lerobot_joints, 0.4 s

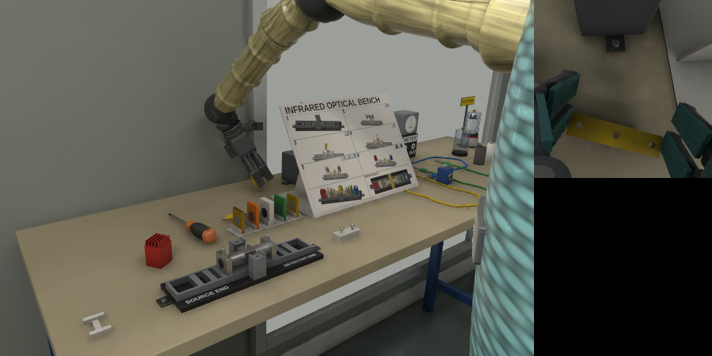R joints 107 33 -1 53 140 68 129, 768 -760 45, -38 -33 -87, -65 76 0, 87. Torso joints 776. Camera 213 299 433, 43 -85 -32, -89 -45 0
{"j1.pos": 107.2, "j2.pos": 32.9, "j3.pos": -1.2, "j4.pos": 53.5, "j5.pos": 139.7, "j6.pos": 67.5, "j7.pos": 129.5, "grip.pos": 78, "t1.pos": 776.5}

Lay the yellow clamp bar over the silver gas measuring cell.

{"j1.pos": 116.8, "j2.pos": 28.4, "j3.pos": -3.5, "j4.pos": 66.4, "j5.pos": 138.8, "j6.pos": 66.2, "j7.pos": 135.1, "grip.pos": 71, "t1.pos": 776.7}
